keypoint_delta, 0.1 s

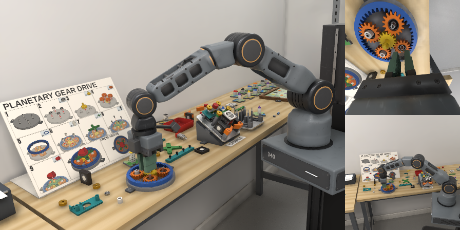R -100 414 868, 0 100 1, 67 1 -74, 13. Base. Camera 482, -2 29 96, 100 7 0

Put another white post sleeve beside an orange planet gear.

R501504501503500495494500505 B500500500
